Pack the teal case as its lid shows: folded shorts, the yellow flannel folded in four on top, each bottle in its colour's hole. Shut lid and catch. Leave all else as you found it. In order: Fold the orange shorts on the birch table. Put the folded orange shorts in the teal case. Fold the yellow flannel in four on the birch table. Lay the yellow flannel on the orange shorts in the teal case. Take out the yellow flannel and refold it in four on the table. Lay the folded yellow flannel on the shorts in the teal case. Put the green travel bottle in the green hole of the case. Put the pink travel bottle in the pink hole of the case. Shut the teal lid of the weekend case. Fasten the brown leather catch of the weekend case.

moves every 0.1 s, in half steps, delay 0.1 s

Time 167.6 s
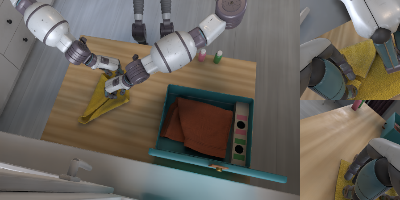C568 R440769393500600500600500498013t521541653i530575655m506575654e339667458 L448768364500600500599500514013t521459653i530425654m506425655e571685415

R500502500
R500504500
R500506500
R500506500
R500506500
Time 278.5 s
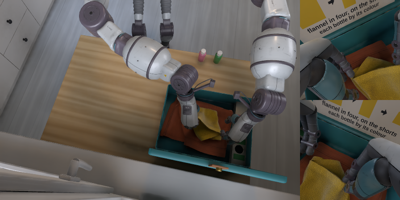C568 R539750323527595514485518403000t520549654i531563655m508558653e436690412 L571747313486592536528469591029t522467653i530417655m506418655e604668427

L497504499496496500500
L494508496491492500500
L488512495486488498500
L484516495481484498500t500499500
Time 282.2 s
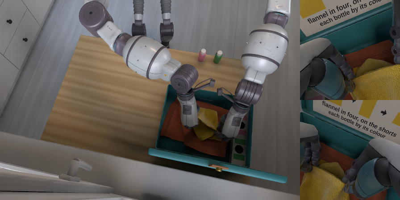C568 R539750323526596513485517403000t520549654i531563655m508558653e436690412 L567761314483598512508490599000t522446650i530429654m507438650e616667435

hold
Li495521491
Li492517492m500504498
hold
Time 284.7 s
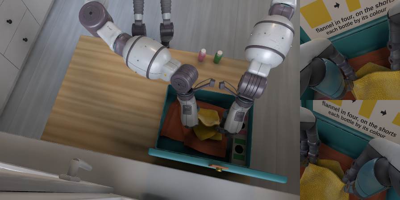C568 R539750323526596513485517403000t520549654i531563655m508558653e436690412 L567751316484598512508490599000t519442650i533434654m506436653e619661438

hold
hold
R501490506 L502488504
R502478513 L504476512
R504460521 L506460520
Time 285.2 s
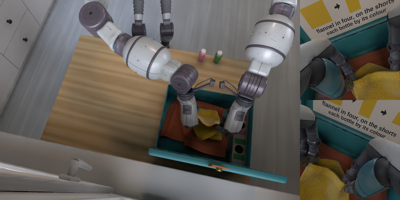C568 R539750323526596513485517403000t520549654i531563655m508558653e436690412 L567750316484598512508489599000t519442650i533434654m506436653e619661438

R505450527 L507450526e524466526
R507444526 L508444525
R504444521 L508442520
R502442513e493468495 L505444513
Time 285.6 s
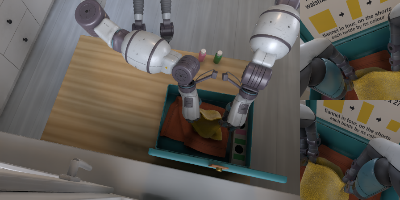C568 R540740328527596512485517403000t520549654i531563655m508558653e433687411 L568740321484598511508490599000t519442650i533434654m506436653e624655443

R501440506e495464494 L501442506
R500440500e500468496 L499440498
R499440498e503470496 L498440496
R499438494e503466496 L496436493
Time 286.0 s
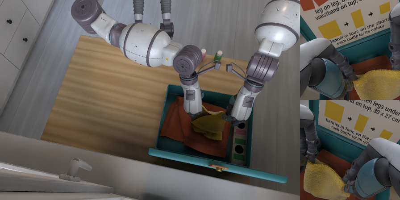C568 R540728329526596513485517403000t520549654i531563655m508558653e431681410 L569728322484598512508490599000t519442650i533434654m506436653e626650445

R499440494e503466496 L499438494
R499440494e505470497 L499440494500498500500
R498438492e505466497 L498440492
R497438495e504466498 L499440494
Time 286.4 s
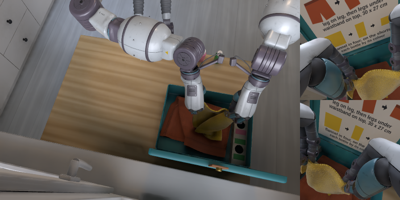C568 R540718328526596513485517403000t520549654i531563655m508558653e432674410 L569717321484598512508490599000t519442650i533434654m506436653e626645446

R498442496e502466499 L498440496
R499438498 L499438498
R498438501 L498440501e495472503
R498438501 L498438501
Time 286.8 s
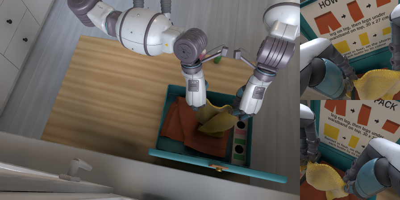C568 R540704327526596513485517403000t520549654i531563655m508558653e433667409 L568703320483598511507490599000t519442650i533434654m506436653e625641446

R499440503 L496438502
R497440504 L496438502
R498440505 L497440504
R498440505 L497440504e496476505
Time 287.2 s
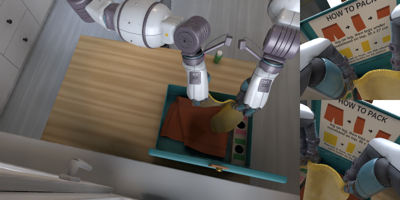C568 R539691327526596513485517403000t520549654i531563655m508558653e434661409 L568691320483598511507490599000t519442650i533434654m506436653e624636447

R498440505 L498440505e496474505
R498450505 L498452505e496478505
R497466504 L498466505e497486504
R498482501 L499484503e498492501
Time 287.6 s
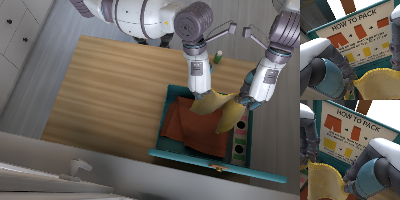C568 R539679329526596513485517403000t520549654i531563655m508558653e435655409 L567679321484598511508490599000t519442650i533434654m506436653e623631447

Le500498500
L501500497
hold
hold
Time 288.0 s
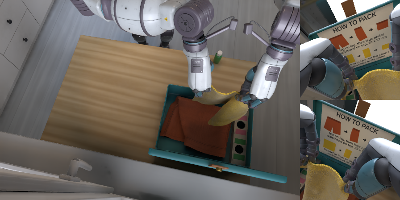C568 R538677329526596513485517403000t520549654i531563655m508558653e435653409 L567677322484598511507490599000t519442650i533434654m506436653e623630447

hold
hold
hold
hold
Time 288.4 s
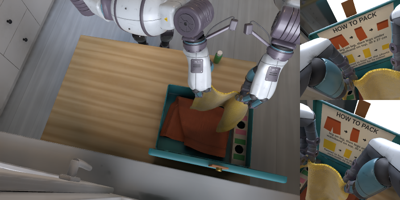C568 R538677329526596513485517403000t520549654i531563655m508558653e435653409 L567677322484598511507490599000t519442650i533434654m506436653e623630447

hold
hold
hold
hold
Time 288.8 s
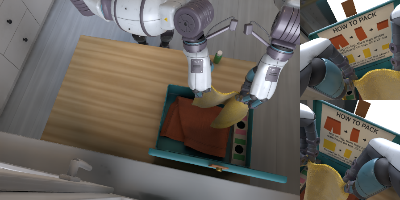C568 R538677329526596513485517403000t520549654i531563655m508558653e435653409 L567677322484598511508490599000t519442650i533434654m506436653e623630447

hold
hold
hold
hold
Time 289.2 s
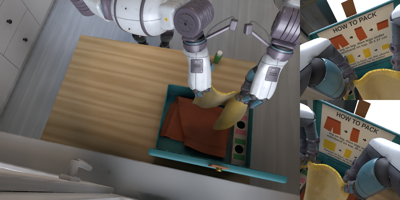C568 R538677329526596513485517403000t520549654i531563655m508558653e435653409 L567677322484598511507490599000t519442650i533434654m506436653e623630447

hold
hold
hold
hold
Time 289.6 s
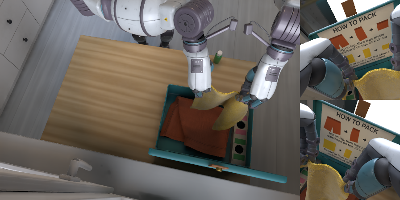C568 R538677329526596513485517403000t520549654i531563655m508558653e435653409 L567677322484598511507490599000t519442650i533434654m506436653e623630447

hold
hold
hold
hold
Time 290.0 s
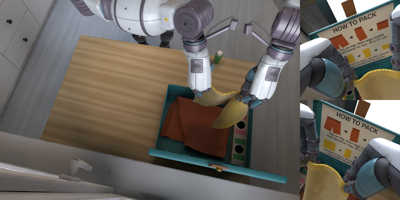C568 R538677329526596513485517403000t520549654i531563655m508558653e435653409 L567677322484598511507490599000t519442650i533434654m506436653e623630447

hold
hold
hold
hold
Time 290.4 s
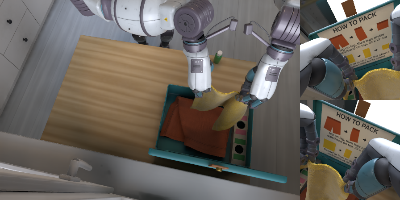C568 R538677329526596513485517403000t520549654i531563655m508558653e435653409 L567677322484598511507490599000t519442650i533434654m506436653e623630447

hold
hold
hold
hold
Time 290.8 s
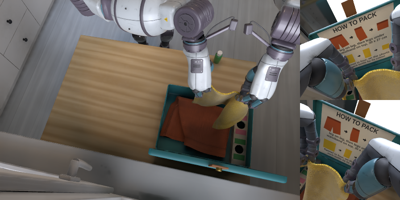C568 R538677329526596513485517403000t520549654i531563655m508558653e435653409 L567677322484598511507490599000t519442650i533434654m506436653e623630447

hold
hold
hold
hold
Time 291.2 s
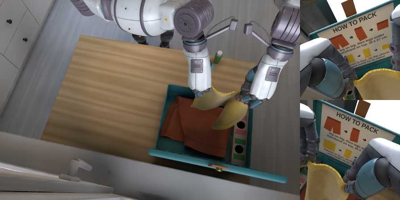C568 R538677329526596513485517403000t520549654i531563655m508558653e435653409 L567677322484598511507490599000t519442650i533434654m506436653e623630447

hold
hold
hold
hold
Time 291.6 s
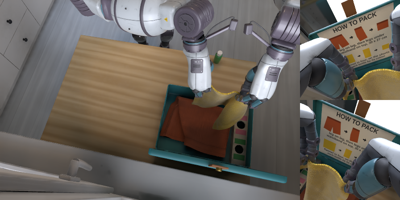C568 R538677329526596513485517403000t520549654i531563655m508558653e435653409 L567677322484598511507490599000t519442650i533434654m506436653e623630447

hold
hold
hold
hold
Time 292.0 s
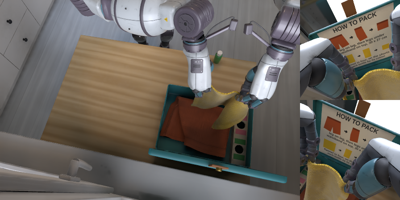C568 R538677329526596513485517403000t520549654i531563655m508558653e435653409 L567677322484598511507490599000t519442650i533434654m506436653e623630447

hold
hold
hold
hold
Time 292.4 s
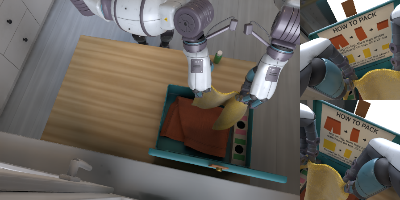C568 R538677329526596513485517403000t520549654i531563655m508558653e435653409 L567677322484598511507490599000t519442650i533434654m506436653e623630447

hold
hold
hold
hold
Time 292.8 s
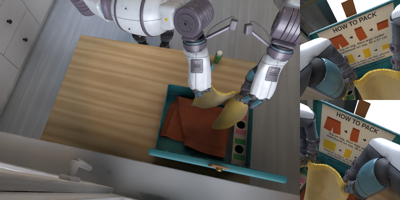C568 R538677329526596513485517403000t520549654i531563655m508558653e435653409 L567677322484598511507490599000t519442650i533434654m506436653e623630447

hold
hold
hold
hold
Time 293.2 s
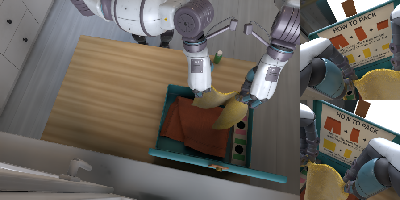C568 R538677329526596513485517403000t520549654i531563655m508558653e435653409 L567677322484598511507490599000t519442650i533434654m506436653e623630447

hold
hold
hold
R498500501 L498498501
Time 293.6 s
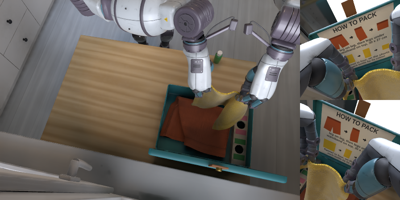C568 R538677329526596513485517403000t520549654i531563655m508558653e435653409 L567677322484598511507490599000t519442650i533434654m506436653e623630447

R489494505 L488494504
R476490510 L473490509500502500500
R457482517500502500500 L456484516e493484499
R442480523502504499500e439494504 L442478519500504500500e490482498
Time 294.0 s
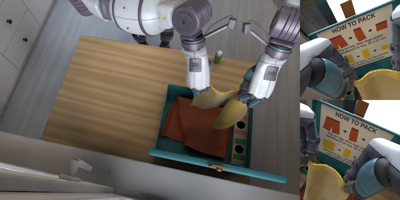C568 R537677329526596513485517403000t520549654i531563655m508558653e433653409 L566676322483598511507490599000t519442650i533434654m506436653e622630447

R437476526e434492507 L435476522e487478497
R437480526500502500500e435496509 L433480523500504500500e487482496
R439482525500502500500e437500510 L435482522500504500500e487482496
R437486526500504500500e437502510 L437484521501504502500e486484494
